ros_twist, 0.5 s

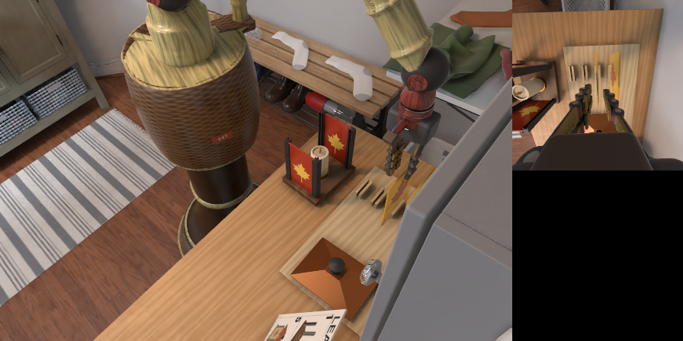R 567 320 203, 3 1 -100, 93 36 4, 24. Camera 973 -172 956, -60 20 -78, 44 89 -10

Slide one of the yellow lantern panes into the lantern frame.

twist: {linear: {x: 0.002, y: 0.002, z: -0.067}, angular: {x: 0.01, y: 0.00, z: 0.00}}
gripper: {position: 0.024}
